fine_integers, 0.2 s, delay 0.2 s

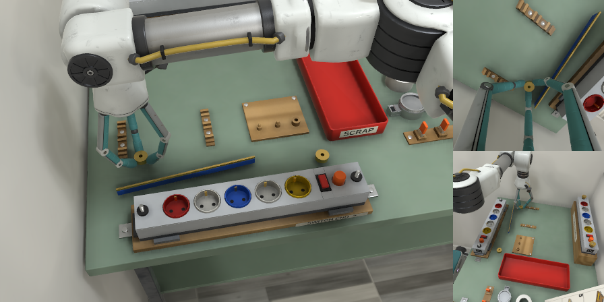R 599 174 29, -1 0 -100, -100 3 1, 17, tips 0 -14 199, 14 8 199, -13 7 199. Camera 125 138 645, 58 -14 -80, -27 -96 -2
59881,17432,2867,21830,-22472,-52,1730,0,-1425,19889,1432,803,19947,-1264,710,19938

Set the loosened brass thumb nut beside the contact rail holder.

60482,17404,1201,21023,-23303,63,234,0,-421,19584,32,3,19447,-58,5,19431
